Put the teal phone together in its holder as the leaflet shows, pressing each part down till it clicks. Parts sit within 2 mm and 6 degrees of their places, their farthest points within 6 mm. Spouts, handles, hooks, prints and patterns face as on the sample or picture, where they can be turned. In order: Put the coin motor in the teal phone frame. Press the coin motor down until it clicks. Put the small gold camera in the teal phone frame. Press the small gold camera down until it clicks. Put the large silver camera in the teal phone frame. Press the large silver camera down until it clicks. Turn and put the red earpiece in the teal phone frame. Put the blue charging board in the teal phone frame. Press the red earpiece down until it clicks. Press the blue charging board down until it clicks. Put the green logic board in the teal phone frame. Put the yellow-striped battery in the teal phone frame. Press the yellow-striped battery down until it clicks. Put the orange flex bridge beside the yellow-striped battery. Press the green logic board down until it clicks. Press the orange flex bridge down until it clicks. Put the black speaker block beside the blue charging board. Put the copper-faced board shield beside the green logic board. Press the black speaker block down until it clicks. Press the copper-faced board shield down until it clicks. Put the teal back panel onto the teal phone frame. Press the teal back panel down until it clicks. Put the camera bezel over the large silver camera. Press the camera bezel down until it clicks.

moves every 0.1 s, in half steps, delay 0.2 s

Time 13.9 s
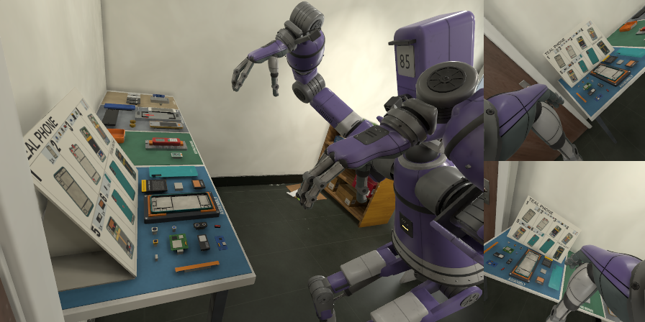C525 R516528430500600500402500482096t515488623i521606624m504606625r487607622e567526487 L550553340500600500598500518096t515512623i521394624m504394625r487393622e608535284

hold
B501498501
B505494503
B510489506
B514483508
B518478511
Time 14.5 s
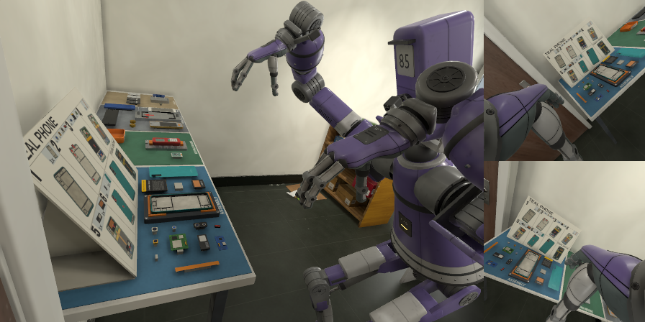C525 R515528430500600500402500481096t515488623i521606624m504606625r487607622e566526487 L550553341500600500598500519096t515512623i521394624m504394625r487393622e607535284

B523473514
B527469516
B530466517
B531463518
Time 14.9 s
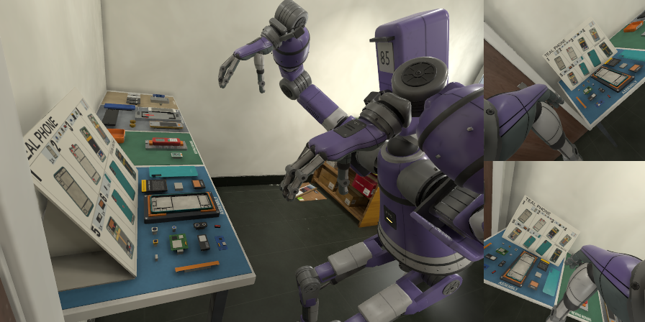C525 R504528433500600500402500478096t515488623i521606624m504606625r487607622e555526491 L542553345500600500597500522096t515512623i521394624m504394625r487393622e602535290

B532463519
B532463519
B532463519
B530465518
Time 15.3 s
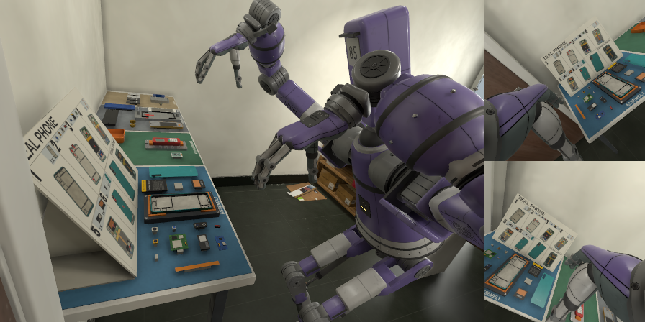C525 R487528438500600500404500473096t515488623i521606624m504606625r487607622e536526498 L529553352500600500596500527096t515512623i521394624m504394625r487393622e593535299

B528467517
B525470515
B521474513
B518479511
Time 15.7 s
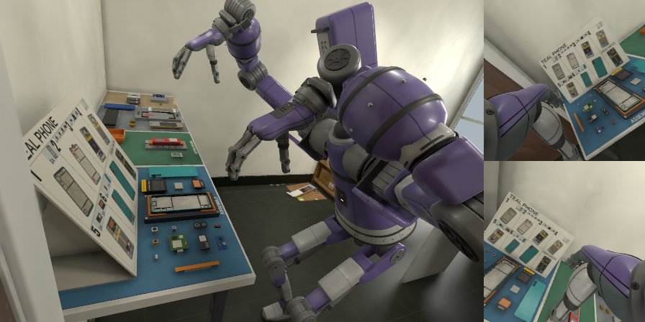C525 R470528441500600500405500468096t515488623i521606624m504606625r487607622e515526504 L517553357500600500595500532096t515512623i521394624m504394625r487393622e583535308

B513484508
B509490505
hold
hold
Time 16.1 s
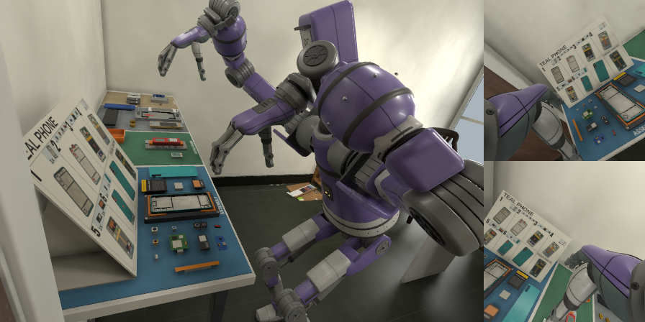C525 R460528442500600500406500465096t515488623i521606624m504606625r487607622e503526507 L510553360500600500594500535096t515512623i521394624m504394625r487393622e577535313

hold
hold
hold
hold
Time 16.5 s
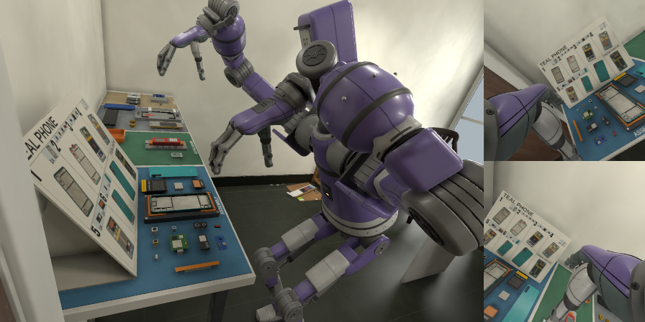C525 R460528442500600500406500465096t515488623i521606624m504606625r487607622e501526507 L510553360500600500594500535096t515512623i521394624m504394625r487393622e576535314

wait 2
R500502498498500500500
R502506490495498497500
R505514479490496491500
R508522467485496486500e496510501
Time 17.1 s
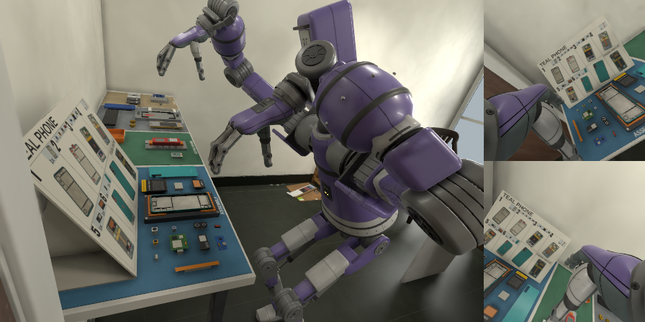C525 R460528442500600500406500465096t515488623i521606624m504606625r487607622e501526507 L510553360500600500594500535096t515512623i521394624m504394625r487393622e576535314

R511528455479494483500e497510503
R517532446473494477500e495512503
R525536436464494469500e491524504
R531534429458496459500e491524504
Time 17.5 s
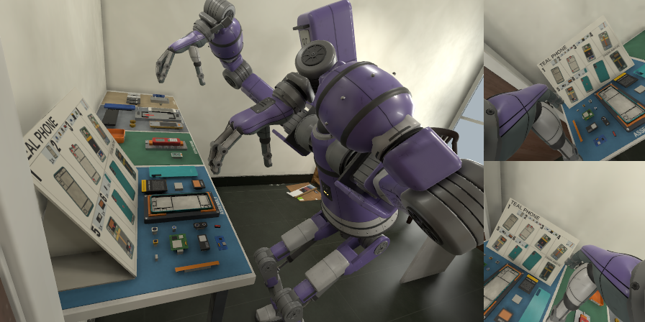C525 R462532435508599490408504462096t515488623i521606624m504606625r487607622e500528507 L510553360500600500594500535096t515512623i521394624m504394625r487393622e576535314

R538530425454498450500e491526504
R543522424450502443500e490532506
R543514422446508432500e490538508
R538502425445514421500e490536506
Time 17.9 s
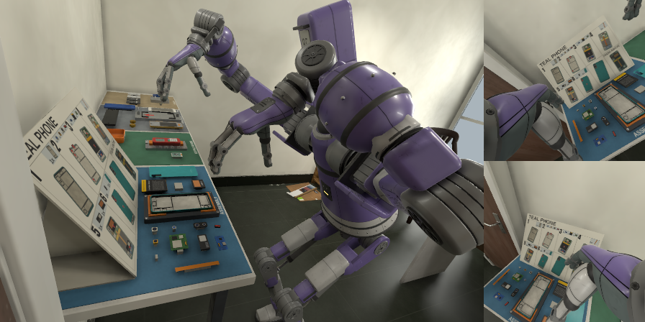C525 R469538420534587464412517456096t515488623i521606624m504606625r487607622e499532508 L510553360500600500594500535096t515512623i521394624m504394625r487393622e576535314

R526490432443520411500e492538508
R510480441444526398500e493544511
R484474453446532389500e495548513
R461464466446538380500e497544512
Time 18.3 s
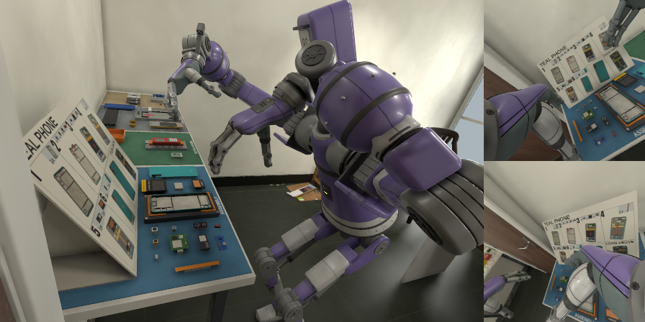C525 R478537403565538434424544452096t515488623i521606624m504606625r487607622e497540509 L510553360500600500594500535096t515512623i521394624m504394625r487393622e576535314

R448432486445536376500e501536515
R449394507442530378500e503526513
R452366528438522379500e505516515
R450374546439514377500
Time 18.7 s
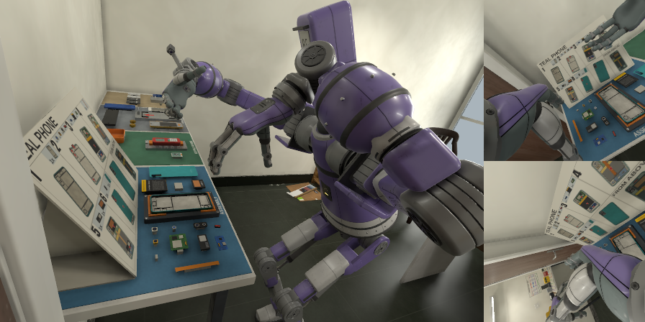C525 R471526395545460420462572442096t515488623i521606624m504606625r487607622e496548511 L510554360500600500594500535096t515512623i521394624m504394625r487393622e576535314

R444402555443508376500
R443436559446502372500
R446468557451496369500
R456502547457492375500e506516512
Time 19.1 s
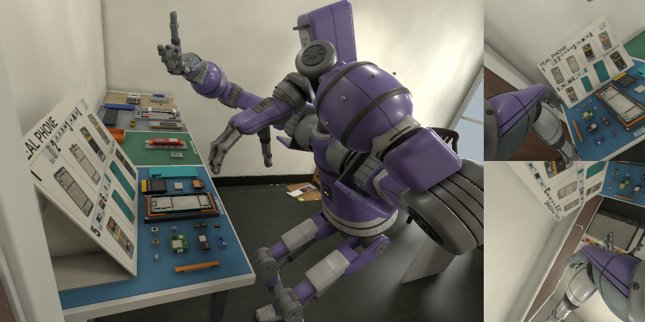C525 R458500404478419446512553416096t515488623i521606624m504606625r487607622e497551513 L510553360500600500594500535096t515512623i521394624m504394625r487393622e576535314

R472526539463490376500
R487550528469488380500
R499574522476490381500e507514514
R502612519488496384500e506518510
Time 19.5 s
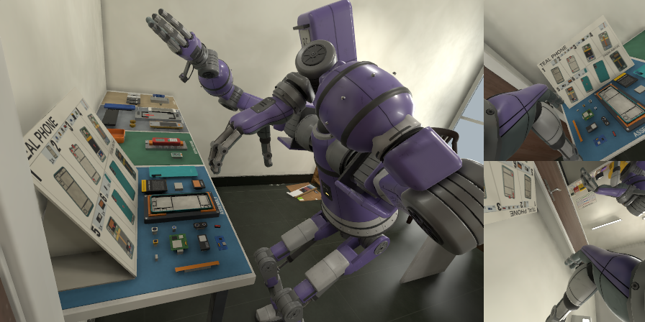C525 R446500415417456465540497409096t515488623i521606624m504606625r487607622e498554516 L510553360500600500594500535096t515512623i521394624m504394625r487393622e576535314

R501654523501504381500e508526516
R507670530513510392500e512522519
R524674537520510398500e511522515
R544652539522510407500e511518515
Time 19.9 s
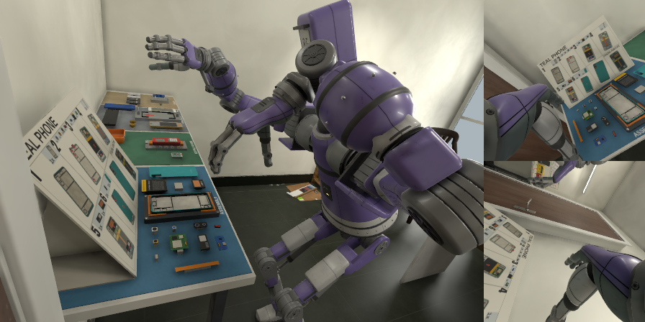C525 R446524420411528465522458412096t515488623i521606624m504606625r487607622e500557519 L510553360500600500594500535096t515512623i521394624m504394625r487393622e576535314

R558636540523508413500e511516515
R562612541524508425500e509514512
R564592542523506436500e509512512
R563574537522504443500e508510510
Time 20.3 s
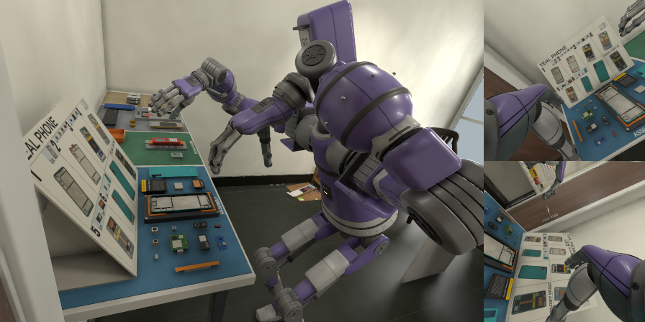C525 R455559428448582478489468406096t515488623i521606624m504606625r487607622e502562523 L510553360500600500594500535096t515512623i521394624m504394625r487393622e576535314

R556554534519504453500e505508505
R548540530517502461500
R536528523513502472500
R525518514508500481500
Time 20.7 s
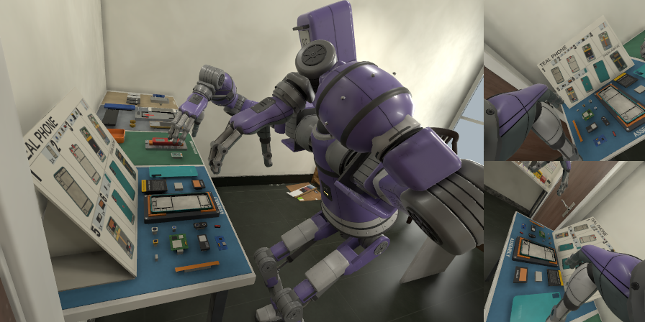C525 R470576437485599493476490403096t515488623i521606624m504606625r487607622e504564525 L510553360500600500594500535096t515512623i521394624m504394625r487393622e576535314

R515510508504500491500
hold
R500500500500500498500
hold
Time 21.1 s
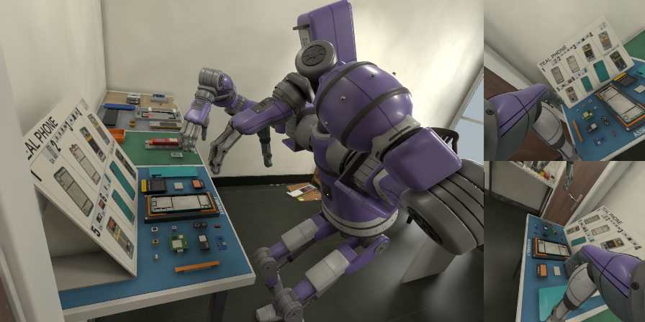C525 R476580440499600500475500403096t515488623i521606624m504606625r487607622e505564526 L510553360500600500594500535096t515512623i521394624m504394625r487393622e576535314

R500500500500500500500
hold
Li499500500m500510500r500504501
Li497500500m500534493r500524499
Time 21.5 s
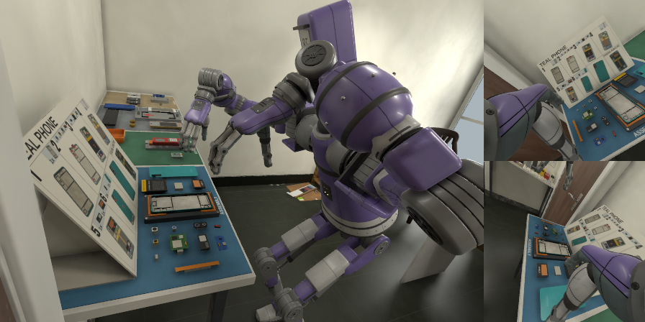C525 R476580440500600500475500403096t515488623i521606624m504606625r487607622e505564526 L510553360500600500594500535096t515512623i521394624m504394625r487393622e576535314

Li495500500m501555471r501558481
Li495500500m502550457r502560455
Lm502528461r503540449
hold
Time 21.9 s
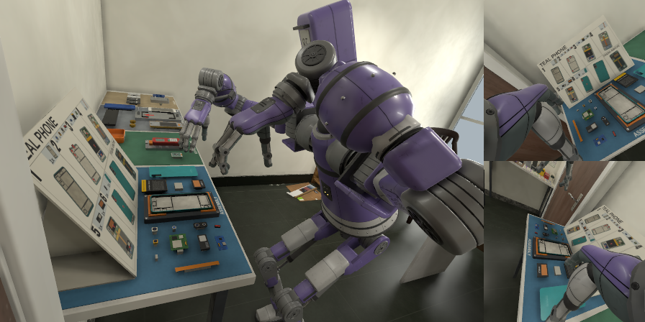C525 R476580440500600500475500403096t515488623i521606624m504606625r487607622e505564526 L510553360500600500594500535085t515512623i518394624m504428617r487421620e576535314

Lm501503491r501501488
Lm500500494r500500495
Lm500500496r500499496
hold
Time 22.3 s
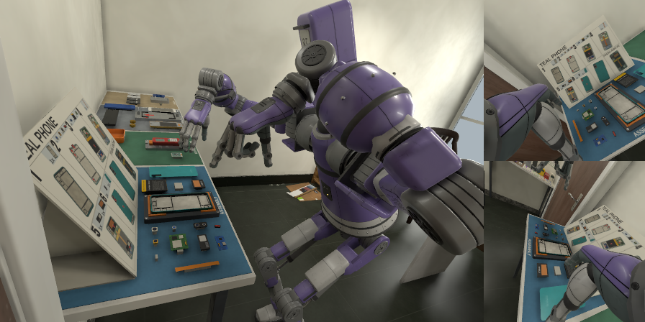C525 R476580440500600500475500403096t515488623i521606624m504606625r487607622e505564526 L510553360500600500594500535071t515512623i515395624m506457578r490461570e576535314

hold
hold
Rt514509502i501506498m500502500
Rt545536498i502518491m500514497r499507498
Rt560566481i504527484m500528492r498516493
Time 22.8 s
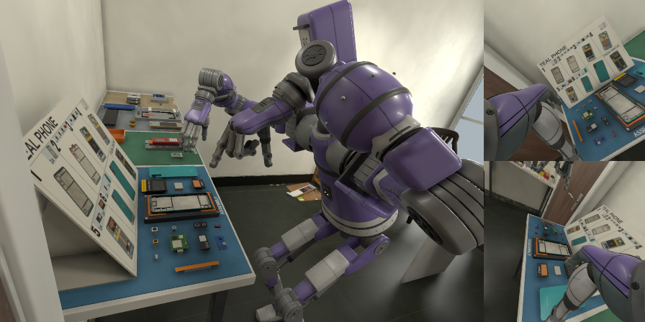C525 R476580440500600500475500403096t515488623i521606624m504606625r487607622e505564526 L510553360500600500594500535072t515512623i515395624m506456574r490460566e576535314

Rt543587461i505531477m500538482r496531482
Rt503583453i503520483
Rt480555467m501515489r497520484
Rt481525485i501503497m501507494r498509491
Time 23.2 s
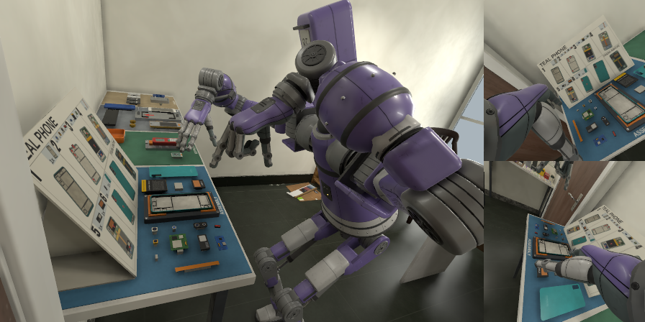C525 R476580440500600500475500403060t581563598i526636605m504640614r485630611e505564526 L510553360500600500594500535072t515512623i515395624m506456574r490460566e576535314

Rt489506499i501498502m500497502r499505495
Rt494495508i502488511m500454520r500485511
Rt489487515i502479516m500404502r504430520
Rt481481515i502476516m501401462r507397486
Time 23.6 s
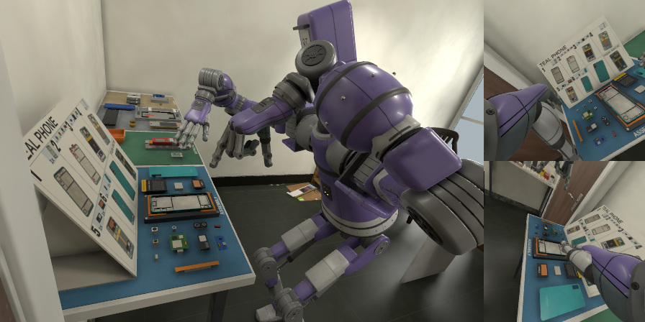C525 R476580440500600500475500403028t559601577i527640601m504647608r482643599e505564526 L510553360500600500594500535072t515512623i515395624m506456574r490460566e576535314

Rt480482513i501484509m501438443r507416449
Rt484492502i501491505m501482455r504460444
Rt492496500i500494503
Rt497498500m500500493r500500492
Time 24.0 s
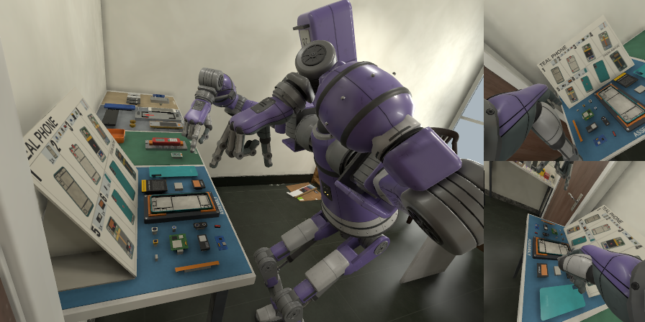C525 R476580440500600500475500403000t538581595i529615619m505540576r490538578e505564526 L510553360500600500594500535072t515512623i515395624m506456574r490460566e576535314

Rm500500497r500501495
Rt500498501
hold
hold
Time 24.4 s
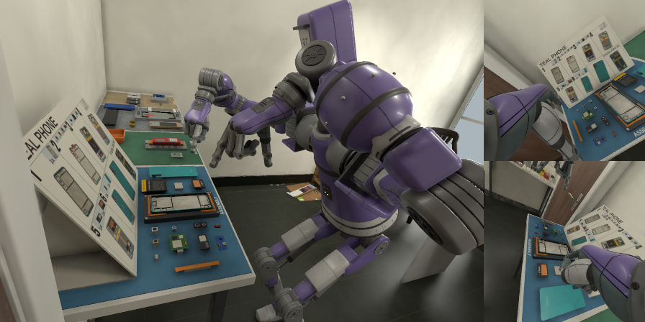C525 R476580440500600500475500403000t532579595i529610621m505540564r490537560e505564526 L510553360500600500594500535072t515512623i515395624m506456574r490460566e576535314

L491512502t500495502i500511502
L485524505t500489502i500517500
L478532505t500489501i500516497
L478532505500498502500t500489500i500512490
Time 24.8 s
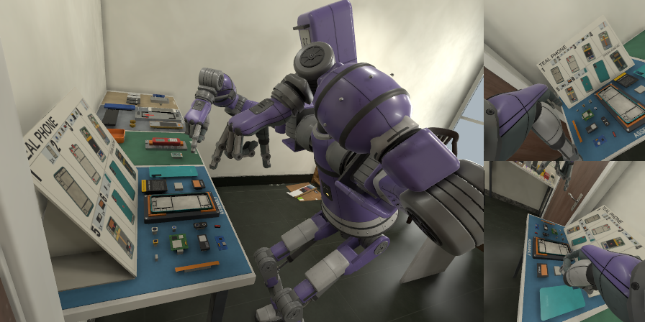C525 R476580440500600500475500403000t533578594i529610621m505540564r490537559e505564526 L509555360500600500594500535066t515510624i515401625m506457574r490460566e576535314

L478534505t500491496i501511484
L478534505t500490490i501510486
L478532505t500488483i501510492
L478534505t500490486i501510498
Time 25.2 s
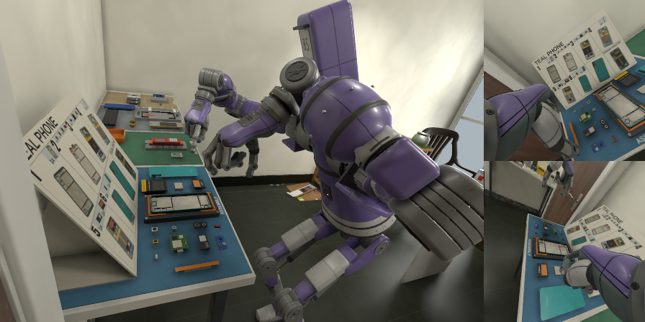C525 R476580440500600500475500403000t533578594i529610621m505540564r490537559e505564526 L504561361499600500593501536041t516495623i516421612m506457574r490460566e573538314

L478534505500498502500t501489491i502512500
L476534505t501490496i501510500
L476532505t501490499i500505500
L478532505t501491499i500503500
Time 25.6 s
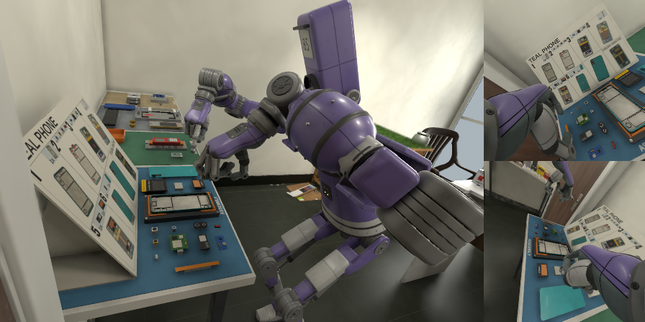C525 R476580440500600500475500403000t533578594i529610621m505540564r490537559e505564526 L500568362499600500593501537021t516481607i518433608m506457574r490460566e570541314

L478532505t501493500e489506504
L478534505500498502500t500498500
L478532505t500498498i501507497m500500499r500500499
L478534505t500501500i500501500m500499500r499500500
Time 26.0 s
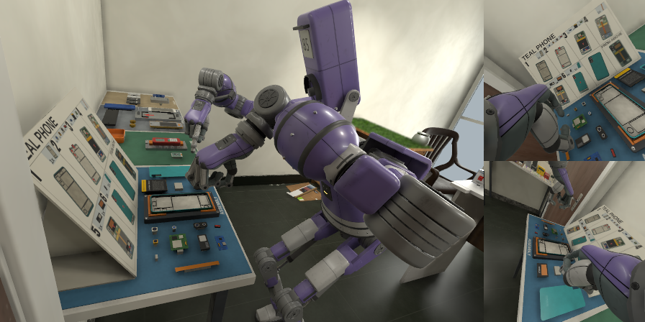C525 R476580440500600500475500403000t533578594i529610621m505540564r490537559e505564526 L495575363499600500593501537008t517471606i518437608m506457574r490460566e566543315

L476534505t500498499i500502499m500499500r499500500
L478534505500498500500t500498501i499497501m500500501r500500501
L478532505
L478532505
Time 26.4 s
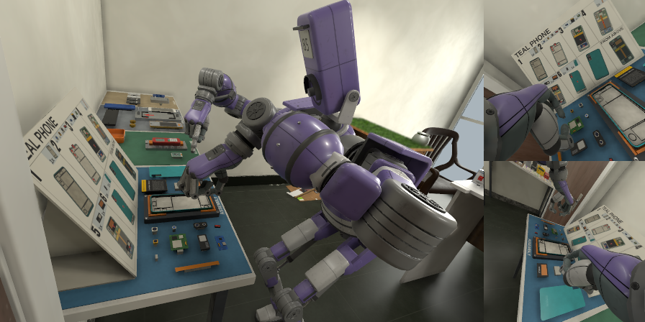C525 R476580440500600500475500403000t533578594i529610621m505540564r490537559e505564526 L490582364498600499593502538007t517470606i518440607m506456574r489460566e563546316

L476534505500500502500
L478534505
L478534505500498502500
L478532505
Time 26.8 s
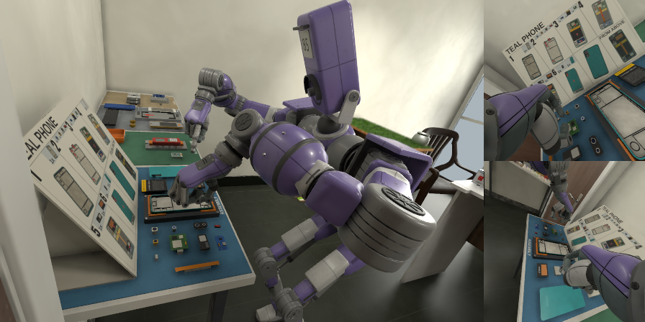C525 R476580440500600500475500403000t533578594i529610621m505540564r490537559e505564526 L486589365498600499592502538006t517468606i518438607m506456575r490460566e559549318

L478532505
L478534505e483510510
L476534505500498502500
L478532505
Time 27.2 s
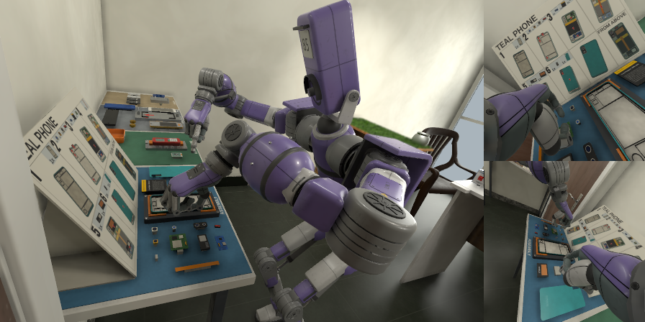C525 R476580440500600500475500403000t533578594i529610621m505540564r490537559e505564526 L481596366498600499592503539006t517468606i518438607m506456575r490460566e556553319

L483528504
L486522505
L491512502
hold
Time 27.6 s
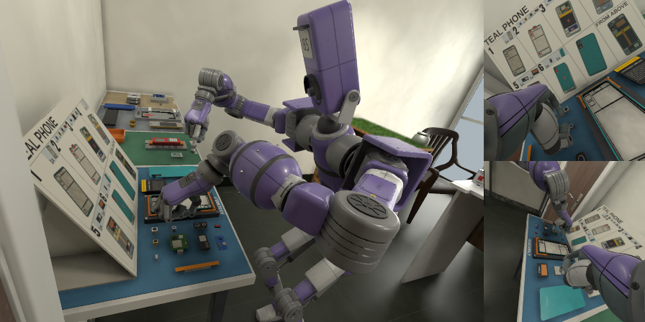C525 R476580440500600500475500403000t533578594i529610621m505540564r490537559e505564526 L477602367497600499592503540006t517468606i518438607m506456575r490460566e553555321

hold
hold
L503512497500506500500
L504526493500510500500
L504532493500508500500
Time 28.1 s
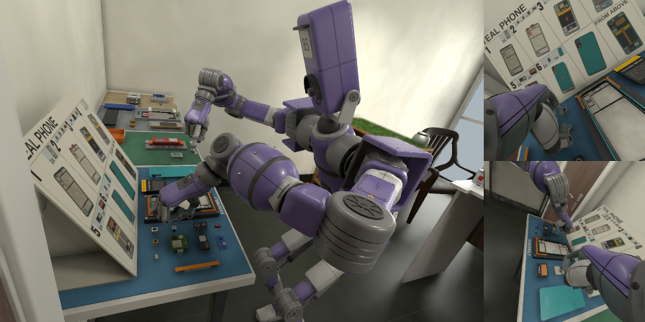C525 R476580440500600500475500403000t533578594i529610621m505540564r490537559e505564526 L476603367497600499592504540006t517468606i518438607m506456575r490460566e552556322

L500526498
L500514500
L500504500
hold
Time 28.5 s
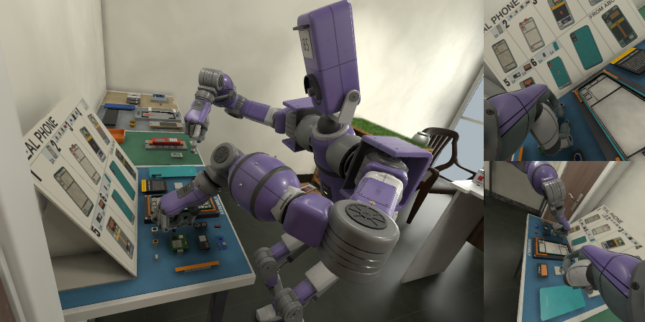C525 R476580440500600500475500403000t533578594i529610621m505540564r490537559e505564526 L477608366497600499594504535006t517468606i518438607m506456575r490460566e554559320

Lt500497500i500502500
Lt500495500i500504500
Li500505500
Li500505500
Li500505500
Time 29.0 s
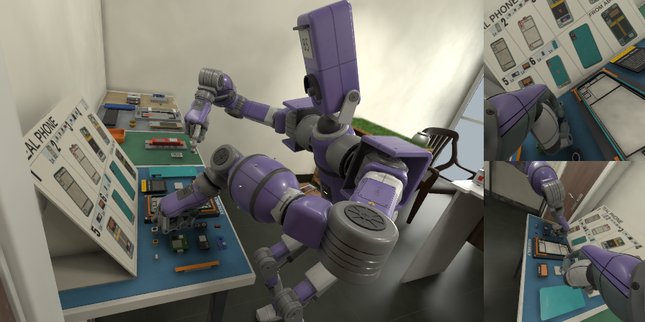C525 R476580440500600500475500403000t533578594i529610621m505540564r490537559e505564526 L477609366496600499593504535003t517466606i518440608m506457575r490460566e554560320

Lt500499500i500505500
Lt500502499i500501499r500500499
Lt501499498i501502498m500500497r500500497
L500498500
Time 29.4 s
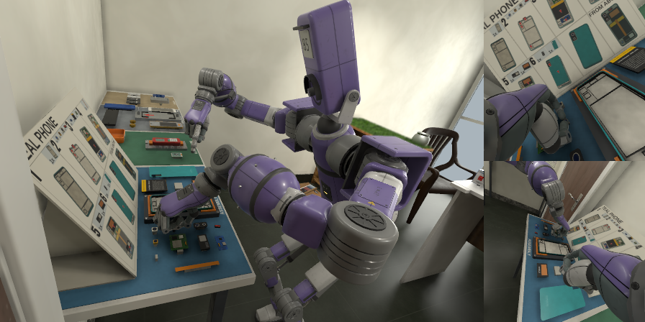C525 R476580440500600500475500403000t533578594i529610621m505540564r490537559e505564526 L477609366496600499593504535000t517464607i519445608m506457574r490460566e554560320

L500486500t501496498i501504498m500500497r500500497
L503470505m500500497r500500497e500480500
L519468525m500500497e495476505
L536476549m500500497r500500497
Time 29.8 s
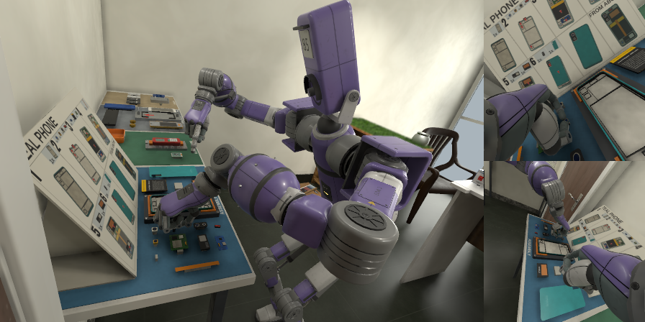C525 R476580440500600500475500403000t533578594i529610621m505540564r490537559e505564526 L477608366497600499593504535000t518465606i519445607m506457572r490460563e554559320

L549488571m500500497r500500497
L555500581m500500497
L554504576e467494525
L547504564m500499498r500499499
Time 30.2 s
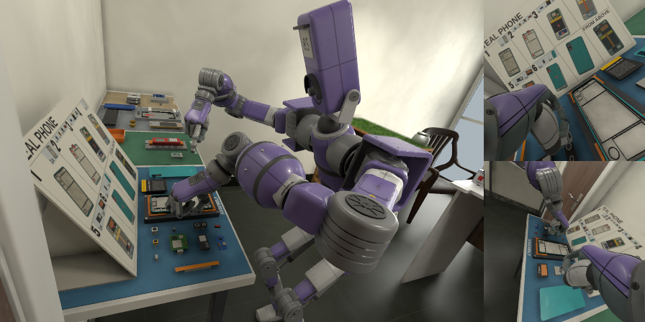C525 R476580440500600500475500403000t533578594i529610621m505540564r490537559e505564526 L483603375496600499593504535000t518465606i519445608m507456568r490460560e552556322

L531502544
L518502527
L507500512m500500499r500499499
L503500505
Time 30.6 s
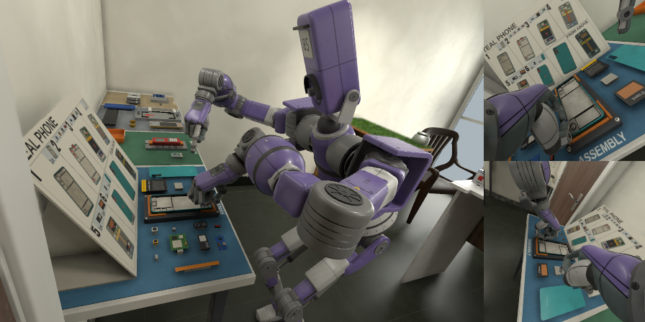C525 R476580440500600500475500403000t533578594i529610621m505540564r490537559e505564526 L492603388496600499593504535000t518465606i519445608m507456565r490459558e546555327

hold
hold
L499508498499502498500
L499512498
L499514498
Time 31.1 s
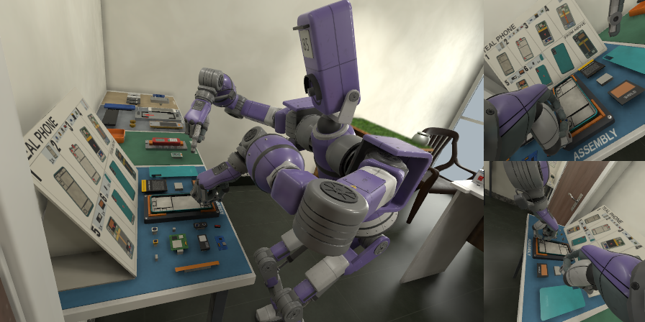C525 R476580440500600500475500403000t533578594i529610621m505540564r490537559e505564526 L493603390496600499593504535000t518465606i519445608m507456564r490458557e545555328

L500510498t500497499i500503499
Lt500499500i500501500
Lt500501500i500499500
Lt500502500i500498500
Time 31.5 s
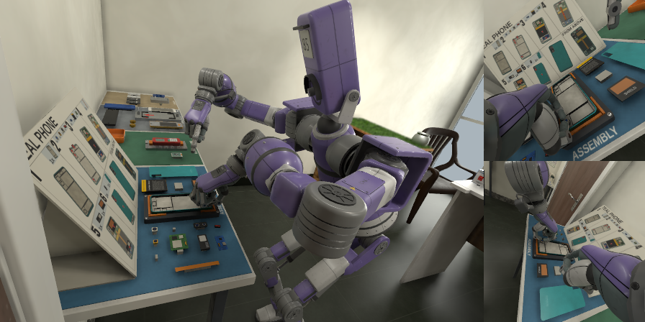C525 R476580440500600500475500403000t533578594i529610621m505540564r490537559e505564526 L493606389498600498594503535000t518465606i519445608m507456564r490458557e545557328

Lt500503500i500497500
Li499495500m500501503r500501503
Lt500501500m500500506r500501505
Lm500500506r500501506
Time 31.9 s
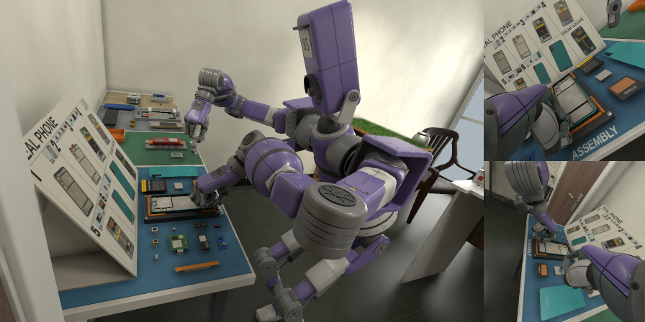C525 R476580440500600500475500403000t533578594i529610621m505540564r490537559e505564526 L493606389497600498594503535001t518466606i519443608m507456564r490458557e545557328

R501502496 Lm500500506r500501505
R508508483502500500500 Lm500500502
R518516465504500499500 L498498500m500500502r500500502
R531526439507500497500 L495488495m500500502
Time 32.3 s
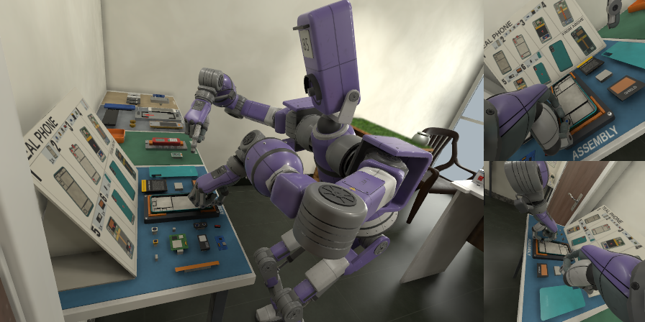C525 R476580440500600500475500403000t533578594i529610621m505540564r490537559e505564526 L493606389497600498594503535004t518467606i518439608m507456571r490459563e545557328

R540536419509500498500 L489478485t500501500i500499500r500500501
R547542406511500498500 L475480459
R549544405511500496500 L460492435i500499500
R546540410511500496500 L449498418502502500500e543498467
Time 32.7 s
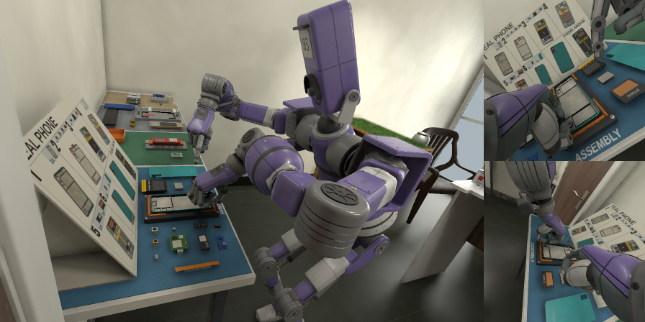C525 R482585429501600504475504403000t533578594i529610621m505540564r490537559e499566517 L492604388497600498594503535004t518467606i518439608m507457573r490460565e546556327

R539536421509500498500 L444500413
R528524443504500499500 L443500411500502502500
R518516465502500500500 L444502413500502502500
R508506485 L450500423500502502500
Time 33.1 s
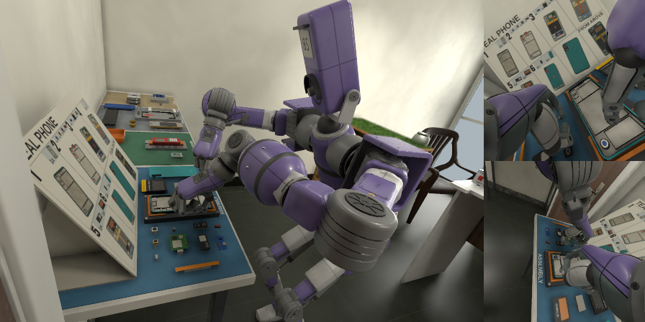C525 R491594411503599512475513404000t533578594i529610621m505540564r490537559e490569498 L483602373498600499594503534005t518468606i518438608m507456574r490460566e553555321

R503502497 L460498435
L472498454
L482500471e502494499
L492500490
